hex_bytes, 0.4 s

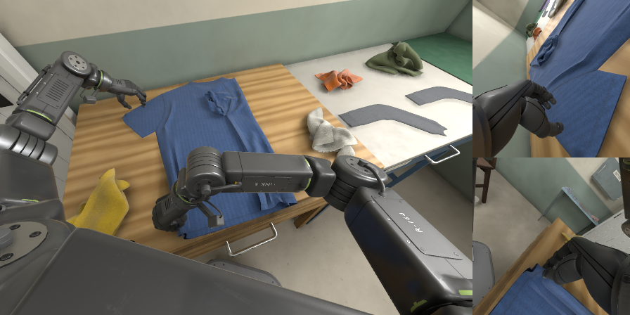R -143 454 120, -1 100 -1, -93 -1 -36, 0, tips 13 33 105, 18 43 106, 3 41 106, -11 38 103, -23 39 91. L -374 444 554, -8 98 18, -90 1 -43, 34, tips 11 -16 104, 19 -62 106, 3 -62 106, -10 -62 102, -23 -63 92. Base. Head 14 54. Camera 637, 0 82 58, 100 0 0

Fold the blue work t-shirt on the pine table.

8017FE8058148027FCFFF8008008008008008008008008008008008008008008008109128E38008148029A780B7F47FF7F380E7FA800800800800800800800800800800800800800800
